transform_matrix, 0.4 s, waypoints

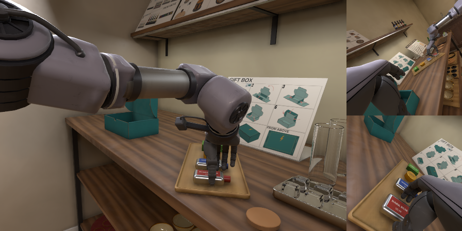R 465 -462 34, 6 4 -100, 83 55 7, 53, tips 15 13 124, 24 81 126, 5 81 126, -14 80 121, -35 78 110. L 395 140 208, 25 -36 -90, -51 74 -44, 96, tips 15 12 123, 26 -106 124, 5 -107 126, -16 -106 122, -40 -103 103. Base. Camera 32 -745 266, 71 68 -18, 70 -72 1
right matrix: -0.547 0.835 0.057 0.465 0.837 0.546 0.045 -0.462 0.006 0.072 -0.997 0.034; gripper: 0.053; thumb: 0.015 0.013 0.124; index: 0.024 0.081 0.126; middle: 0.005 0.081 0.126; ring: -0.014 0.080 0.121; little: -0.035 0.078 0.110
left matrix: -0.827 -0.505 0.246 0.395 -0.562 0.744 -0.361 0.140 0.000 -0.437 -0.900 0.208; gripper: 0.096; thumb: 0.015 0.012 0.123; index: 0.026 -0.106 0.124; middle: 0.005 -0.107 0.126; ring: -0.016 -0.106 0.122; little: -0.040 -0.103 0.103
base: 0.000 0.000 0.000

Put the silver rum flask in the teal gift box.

right matrix: -0.547 0.835 0.058 0.465 0.837 0.546 0.041 -0.461 0.003 0.071 -0.997 0.026; gripper: 0.029; thumb: 0.015 0.021 0.124; index: 0.023 0.070 0.125; middle: 0.005 0.074 0.125; ring: -0.013 0.075 0.122; little: -0.033 0.071 0.109
left matrix: -0.827 -0.505 0.245 0.395 -0.562 0.744 -0.362 0.140 0.000 -0.437 -0.899 0.208; index: 0.026 -0.106 0.125; ring: -0.016 -0.107 0.122
